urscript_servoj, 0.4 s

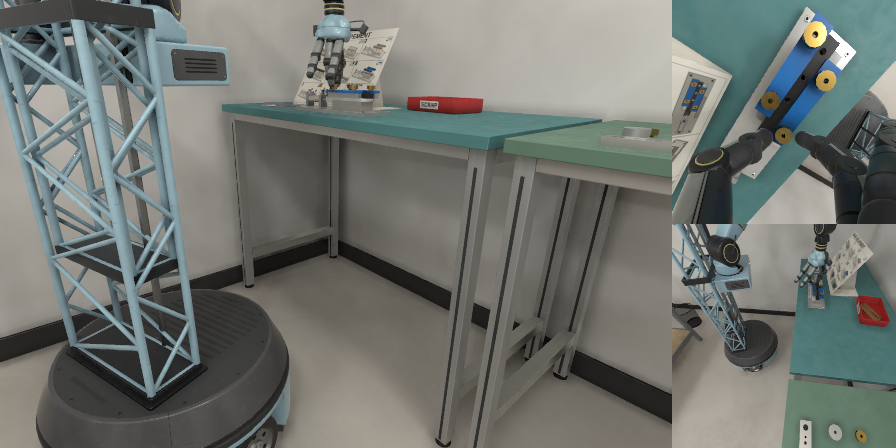R joints -40 48 -74 120 56 59 103, 589 -139 952, 0 -1 -100, -97 -23 0, 29, tips 0 -27 175, 30 122 159, 0 25 178, -30 125 156. Torso joints 480. Base. Camera -510 -825 951, 80 49 -35, 53 -85 1
servoj([-0.6994, 0.8404, -1.2878, 2.0906, 0.9815, 1.0282, 1.7899])
rq_move(206)
set_thumb([0.000, -0.027, 0.175])
set_index([0.030, 0.122, 0.159])
set_middle([0.000, 0.025, 0.178])
set_ring([-0.030, 0.125, 0.156])
set_torso([0.480])
set_base([0.000, 0.000, 0.0000])

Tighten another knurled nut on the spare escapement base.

servoj([-0.6300, 0.7060, -1.1482, 2.0917, 0.8446, 0.9113, 1.1343])
set_index([0.030, 0.125, 0.156])
set_ring([-0.030, 0.125, 0.157])
